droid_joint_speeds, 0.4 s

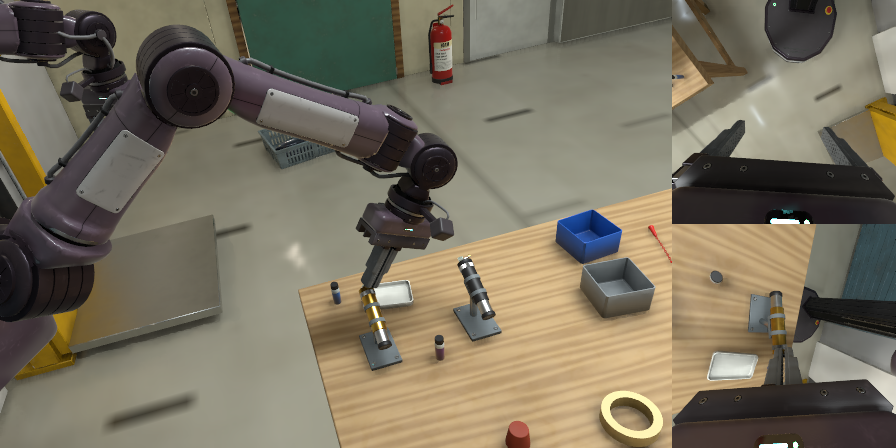R joints -35 145 -33 80 -20 84 67, 350 -544 120, -35 41 -84, -66 54 53, 3. L joints 160 -10 -133 86 -27 71 -158, 436 -81 288, 0 0 -100, 0 100 0, 110. Torso joints 616. Camera -242 -786 677, 74 36 -57, 34 -93 -15

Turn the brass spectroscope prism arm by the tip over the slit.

[0.64, 0.02, -0.03, 0.56, -0.32, -0.76, 0.19, 0.96, 0.00, 0.00, 0.00, -0.01, 0.00, 0.01, 0.00, 0.00, -0.003]
